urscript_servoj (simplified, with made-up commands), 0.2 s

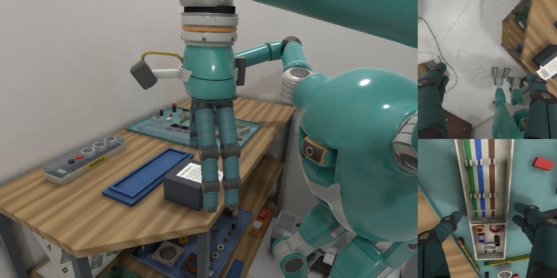R joints 111 142 -98 124 101 -75 -31, 264 -534 40, 0 -1 -100, 82 58 0, 86, tips 0 -52 146, 12 51 147, -12 51 147. L joints 156 75 -102 83 -59 103 -51, 522 263 288, 0 0 -100, 0 -100 0, 126, tips 0 75 145, 12 -74 147, -12 -74 147. Torso joints 355. Base. Camera 593 555 462, -22 -88 -42, -97 23 3
right: servoj([1.9430, 2.4861, -1.7164, 2.1669, 1.7541, -1.3081, -0.5490])
right: rq_move(81)
right: set_thumb([0.000, -0.052, 0.146])
right: set_index([0.012, 0.051, 0.147])
right: set_middle([-0.012, 0.051, 0.147])
left: servoj([2.7158, 1.3063, -1.7741, 1.4534, -1.0382, 1.8008, -0.8847])
left: rq_move(0)
left: set_thumb([0.000, 0.075, 0.145])
left: set_index([0.012, -0.074, 0.147])
left: set_middle([-0.012, -0.074, 0.147])
set_torso([0.355])
set_base([0.000, 0.000, 0.0000])

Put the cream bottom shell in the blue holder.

right: servoj([1.9337, 2.4779, -1.7412, 2.1686, 1.7402, -1.2769, -0.5454])
set_base([0.000, 0.000, 0.0001])
